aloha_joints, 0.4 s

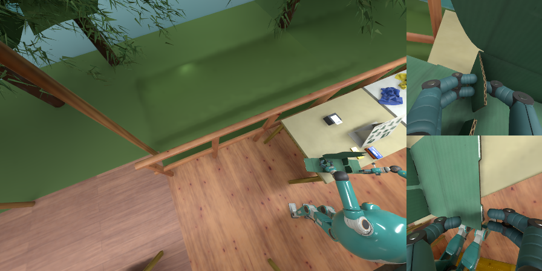R joints 88 76 -99 87 -44 48 -86, 491 -280 -1, -1 52 -85, -2 -85 -52, 41, tips 0 -29 129, 12 29 130, -12 29 131. L joints 112 32 -127 106 -159 75 66, 592 98 39, 88 8 -47, 21 -95 22, 0, tips 0 12 129, 12 -4 130, -12 -6 129. Torso joints 447. Base. Camera 213 1305 1616, 38 8 -92, 5 -100 -7
[1.958, 0.560, -2.215, 1.846, -2.782, 1.309, 1.152, 0.00, 0.000, 0.012, 0.129, 0.012, -0.004, 0.130, -0.012, -0.006, 0.129, 1.530, 1.331, -1.726, 1.517, -0.770, 0.840, -1.497, 0.33, 0.000, -0.029, 0.129, 0.012, 0.029, 0.130, -0.012, 0.029, 0.131, 0.447, 0.000, 0.000, 0.000]

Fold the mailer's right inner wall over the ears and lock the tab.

[1.930, 0.479, -2.291, 1.802, -2.859, 1.410, 1.276, 0.00, 0.000, 0.000, 0.122, 0.012, 0.004, 0.125, -0.012, 0.005, 0.124, 1.692, 1.309, -1.801, 1.616, -0.919, 0.831, -1.253, 0.33, 0.000, -0.029, 0.129, 0.012, 0.029, 0.130, -0.012, 0.029, 0.131, 0.446, 0.000, 0.000, 0.000]
